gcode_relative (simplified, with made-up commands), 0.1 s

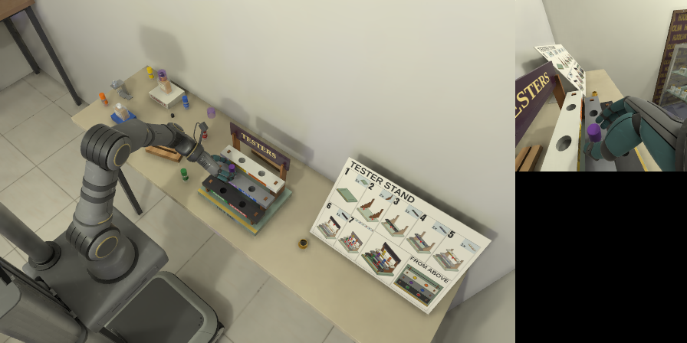R 498 -72 137, 68 -31 -67, -49 -87 -9, 34, tips 13 16 105, 18 63 105, 4 62 105. Base. Camera 0 -592 1171, 44 36 -83, 64 -77 0

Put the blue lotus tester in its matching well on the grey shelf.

G91 G1 X-5.6 Y2.9 Z7.5 A0.0 B0.0 C0.0 S36.1
M100 (middle) 0.0 1.1 0.1
